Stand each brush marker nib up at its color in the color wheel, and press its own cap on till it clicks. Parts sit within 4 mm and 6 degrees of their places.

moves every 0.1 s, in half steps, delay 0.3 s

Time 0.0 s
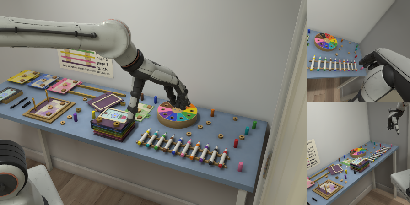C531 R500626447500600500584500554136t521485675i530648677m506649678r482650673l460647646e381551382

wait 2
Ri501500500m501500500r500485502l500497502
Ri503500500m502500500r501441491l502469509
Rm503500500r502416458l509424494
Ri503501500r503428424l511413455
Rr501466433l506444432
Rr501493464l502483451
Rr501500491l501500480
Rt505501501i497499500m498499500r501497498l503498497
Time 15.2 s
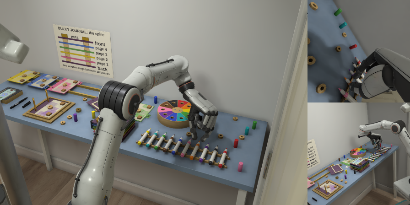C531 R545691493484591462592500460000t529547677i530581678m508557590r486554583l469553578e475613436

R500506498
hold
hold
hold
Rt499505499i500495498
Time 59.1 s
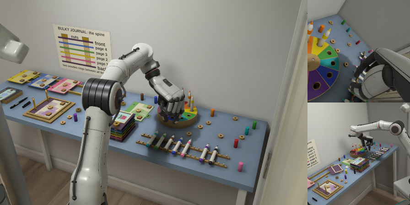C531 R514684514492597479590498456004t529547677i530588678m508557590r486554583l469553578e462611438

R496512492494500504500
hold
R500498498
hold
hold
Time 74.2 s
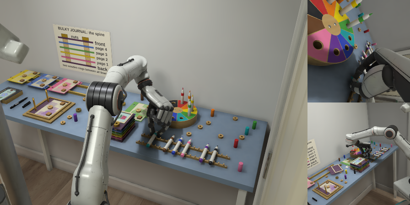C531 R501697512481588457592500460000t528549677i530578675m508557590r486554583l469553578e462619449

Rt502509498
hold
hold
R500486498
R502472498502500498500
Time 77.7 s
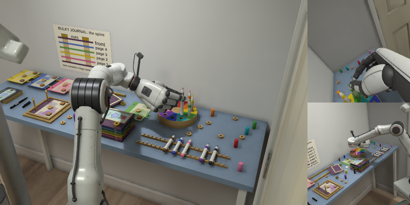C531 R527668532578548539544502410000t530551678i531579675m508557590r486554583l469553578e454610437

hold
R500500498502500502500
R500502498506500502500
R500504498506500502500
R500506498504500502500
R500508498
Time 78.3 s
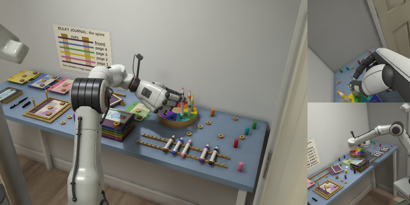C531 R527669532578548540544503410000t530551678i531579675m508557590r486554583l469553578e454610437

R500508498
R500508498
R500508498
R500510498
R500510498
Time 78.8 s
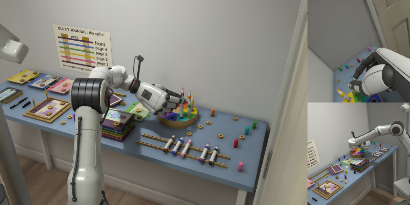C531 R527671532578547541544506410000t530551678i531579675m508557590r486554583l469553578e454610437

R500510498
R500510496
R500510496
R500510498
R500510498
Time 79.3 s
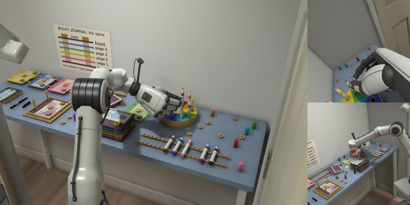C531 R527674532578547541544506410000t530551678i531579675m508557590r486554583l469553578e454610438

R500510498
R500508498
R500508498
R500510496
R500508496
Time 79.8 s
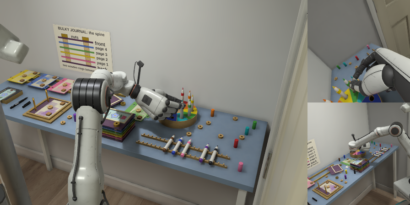C531 R527677532578547541544506410000t530551678i531579675m508557590r486554583l469553578e454611439

hold
hold
R500500498t502498499i499502500
Rt504498499
Rt505498499i499502500
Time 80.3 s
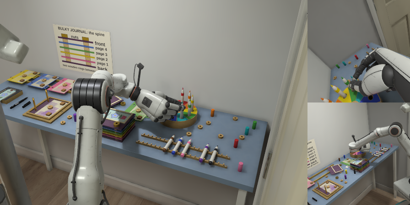C531 R527679532578547541544506410000t530551678i531579675m508557590r486554583l469553578e454611439

Rt503496499i500502500
Rt499494500i501502500
Rt496496501i501502500
Rt495499501i500503501
Rt496502500i499499500
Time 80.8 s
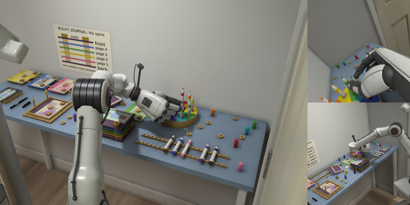C531 R527680532578547541544506410000t535548677i530582675m508557590r486554583l469553578e454611439

Ri499498500
hold
Rt499501500i500498500
Ri500498500
R500496498
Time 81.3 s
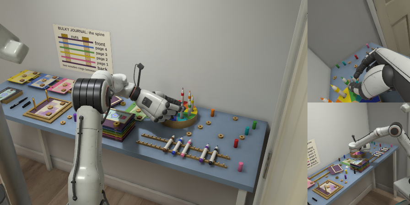C531 R527679532578547541544506410002t529546677i530582675m508557590r486554583l469553578e454611439

R500484498
R500466496
R506448490494496506500i500500501
R514440482488492514500
R526454468482490520500i500501501
R534476458478488522500i500502501
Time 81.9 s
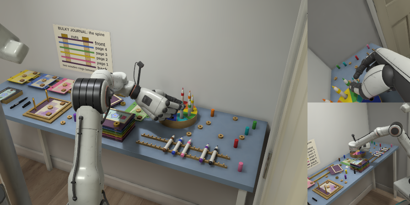C531 R527676532578547541544506410000t529547677i530580675m508557590r486554583l469553578e454611438

R534492458476486524500i500503501
R532498460476484524500
R530502462476486524500i500502501
R530504464476486524500
R530504468476486524500
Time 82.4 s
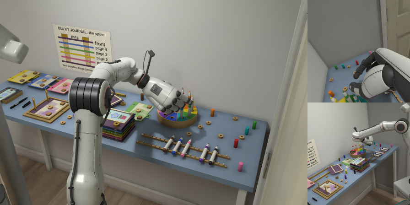C531 R533668524563567539553499415001t529547677i530582677m508557590r486554583l469553578e456604426

R530504468476486526500
R528504470476486524500
R526506470476486524500
R526508472476486524500
R528508472476486524500
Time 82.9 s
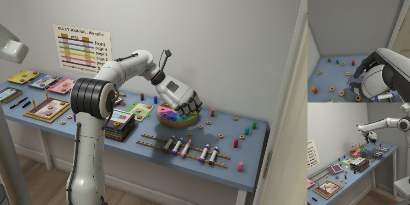C531 R540671515540587528565495424002t529547677i530584678m508557590r486554583l469553578e460603421

R528510472476486524500
R528510472476486524500
R528510472476486524500
R528510472476486524500
R528512472476486524500
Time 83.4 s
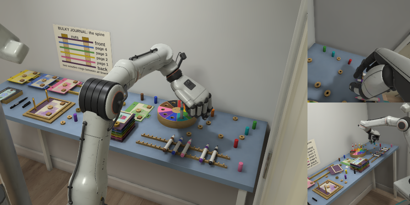C531 R546674507515598511576495435002t529547677i530584678m508557590r486554583l469553578e465604423

R528514472476486524500
R528514470476484524500
R528516468476484524500
R528518468476486524500
R530522468476486524500
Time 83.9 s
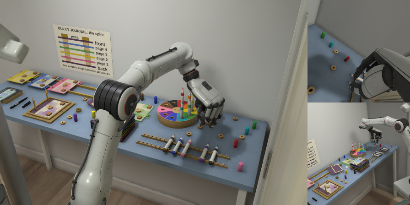C531 R552678499492599489584501446002t529547677i530584678m508557590r486554583l469553578e474609430

R530528468476486524500
R526534470478486520500
R518532478484490514500
R508526488492494508500
R504512496496498502500
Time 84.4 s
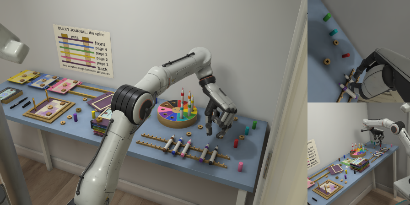C531 R559683489473590465590510457002t529547677i530584678m508557590r486554583l469553578e484618437

hold
R498498498500500500500
R498498498
hold
hold
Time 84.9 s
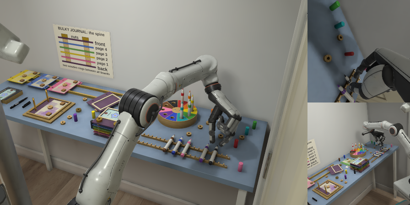C531 R562689486468584456591514460002t529547677i530584678m508557590r486554583l469553578e488622440

R500506498
R502516498
R502526500
R502532500
R500528498
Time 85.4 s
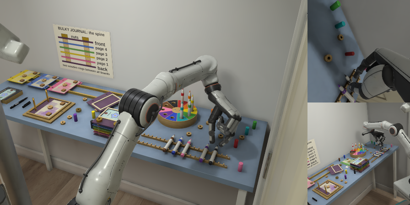C531 R562690486468584456591514460002t529547677i530584678m508557590r486554583l469553578e488622440

R500518498
R500506498
hold
hold
hold
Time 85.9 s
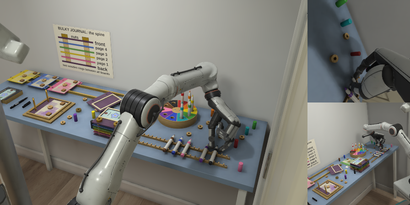C531 R562697486468584456591514460002t529547677i530584678m508557590r486554583l469553578e489623441

Rt499504500i500496499
Ri500495498
Rt500505500i500495498
Rt501506499i500495498
Rt501507498i500495498
Rt502509498
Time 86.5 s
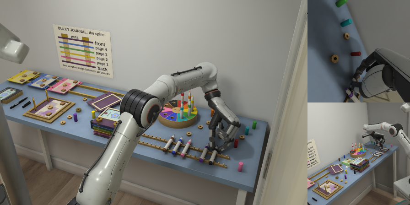C531 R562697486468584456591514460000t528550677i530580677m508557590r486554583l469553578e489623441

Rt502509498
hold
Rt502509497
hold
hold
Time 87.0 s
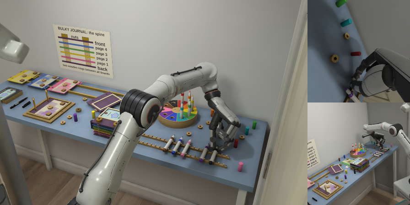C531 R562697486468584456591514460000t529553677i531580676m508557590r486554583l469553578e489623441

R500486498
R500470498502500498500
R496446498508500496500
R490428498514502492500
R474410500522504486500
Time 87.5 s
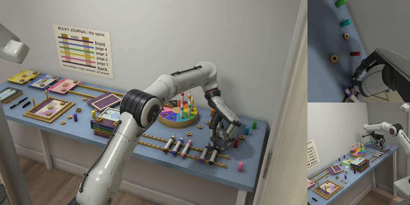C531 R562695487468584456591514460000t530554677i531581676m508557590r486554584l469553578e489623441

R456408506526506484500
R438418512530506482500
R424438518530506482500
R420456522530508482500
R422468530530508482500
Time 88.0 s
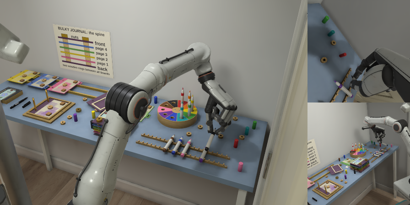C531 R556675489477593473591511459000t530554677i531581676m508557590r486554583l469553578e480613432

R430476538532506482500
R440478548532506482500
R450478556532506482500
R460482560532506484500
R466484562532506484500
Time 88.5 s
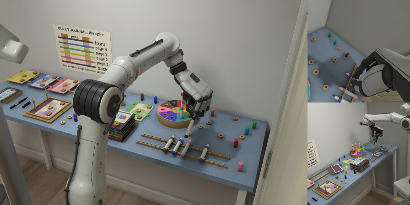C531 R537665499494600502590506457000t530554677i531581676m508557590r486554584l469553578e463601415

R472486566532506482500
R476486568532506482500
R478488570532506482500
R482488572532506482500
R486490574532506480500
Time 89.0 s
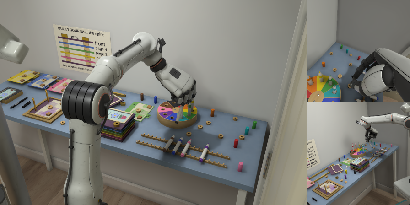C531 R528661518512595530588504453000t530554677i531581676m508557590r486554584l469553578e457599411

R486492580534506480500
R484494584534506482500
R484498588532506482500
R486508590532506480500
R486532584530506482500
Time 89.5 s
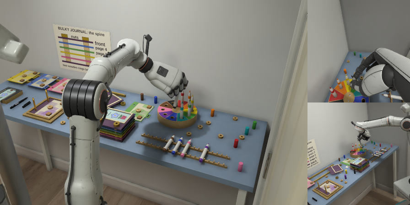C531 R524658540531578554585503448000t530554677i531581676m508557590r486554584l469553578e456601416

R488552566526504486500
R494550538518502490500
R498540512512500494500
R502518498
hold
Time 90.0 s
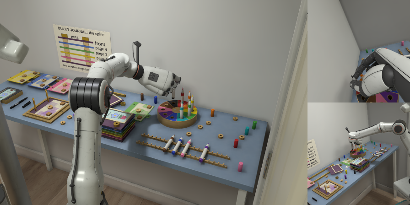C531 R521664563544557569583503444000t530554677i531581676m508557590r486554584l469553578e454607432

hold
hold
hold
R500498498
R500500498498500498500
R498504498494500494500
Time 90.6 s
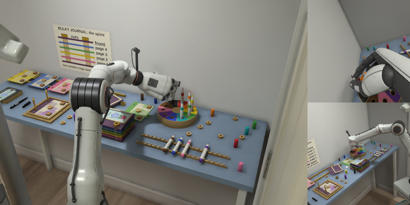C531 R521668564545553571583504445000t530554677i531581676m508557590r486554584l469553578e454608435

R498508500494500492500
R498510500
R500510498
R500508496
R500508496
R500510498
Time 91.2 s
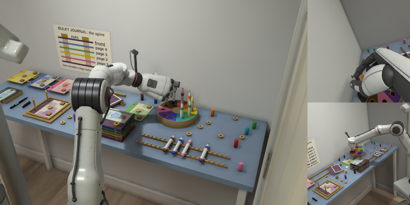C531 R521670564547554569583498445000t530554677i531581676m508557590r486554584l469553578e454610436

R500510498
R500508496
R498508496
R498510498
R500510498
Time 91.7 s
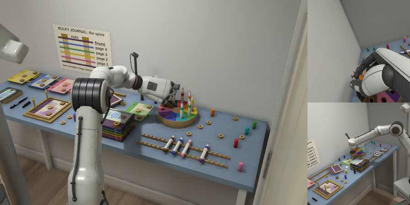C531 R521673564547554570583499445000t530554677i531581676m508557590r486554584l469553578e454610437

R500508498
R500508498
R500510498
R500510496
R500508496
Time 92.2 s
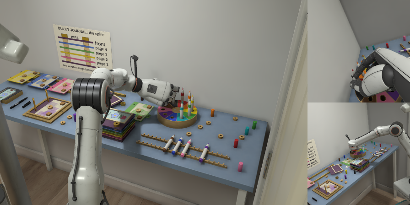C531 R521676564547554570583499444000t530554677i531581676m508557590r486554584l469553578e454611438

R500504498
R500502498
hold
hold
Rt502496500i500502500
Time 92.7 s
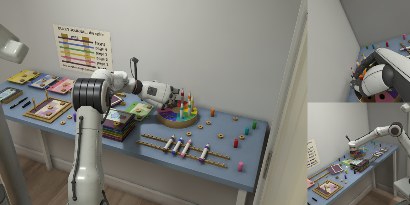C531 R521679564547554570583499444000t530554677i531581676m508557590r486554584l469553578e454611439

Rt504498499i499502500
Rt505498499i499502500
Rt503497499i499502500
Rt499496500i500502500
Rt497497501i501502500
Rt495498501i501501501
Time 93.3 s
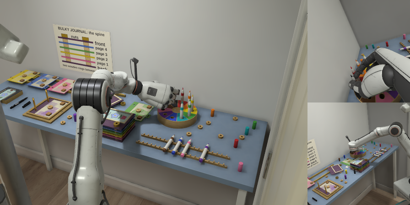C531 R521679564547554570583499444000t534552676i530583677m508557590r486554584l469553578e454611439

Ri500498500
Rt497500500
Ri499498500
hold
hold
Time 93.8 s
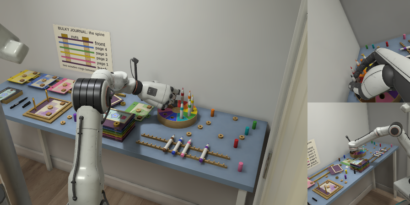C531 R521679564547554570583499444002t530548677i531585677m508557590r486554584l469553578e454611439

hold
R500482498i500501500
R500464496i500501501
R500442484492500504500
R500430470484500510500
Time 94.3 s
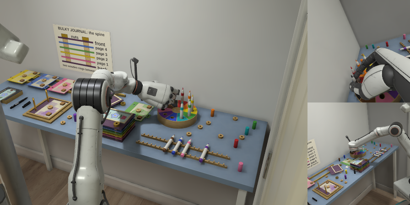C531 R521679564547554570583499444001t529548677i530583677m508557590r486554584l469553578e454611439

R500440452476498514500
R500464438470498516500
R500480436468498516500
R500488440468498516500
R502494442466498516500
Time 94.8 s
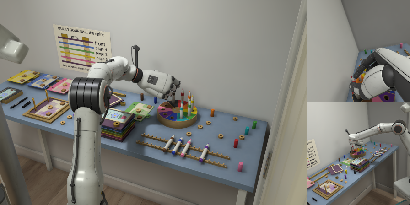C531 R520666558543564563584498445001t529548677i530584678m508557590r486554584l469553578e454607432

R502496444466498516500
R502498448466500516500
R502500450466500516500
R504500450466498516500
R502502450466498516500
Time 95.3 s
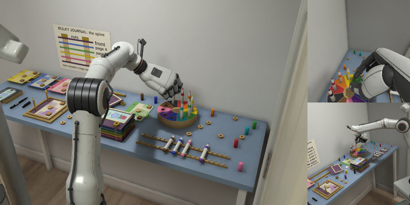C531 R519664541530586541586495449001t529548677i530584678m508557590r486554584l469553578e455604425

R502504450464500516500
R502506450464500516500
R502510450466498516500
R502516450466498516500
R504524452466498516500
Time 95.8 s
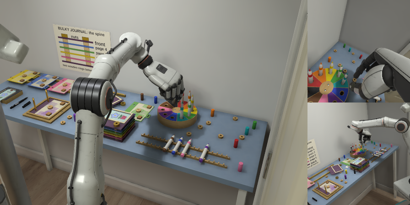C531 R519665526516598513587492452001t529548677i530584678m508557590r486554584l469553578e458605427

R502532456466498516500
R502544458464500516500
R504552464466500516500
R504564472466498516500
R502568482470498514500
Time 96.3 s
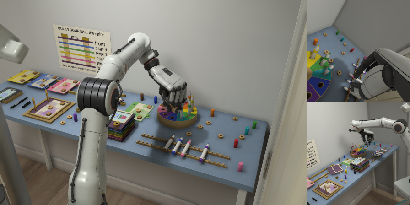C531 R518671512500599483590492457001t529548677i530584678m508557590r486554584l469553578e461608432

R502558490478500510500
R502542494488500506500
R500518496496500502500
hold
R500498498500500500500
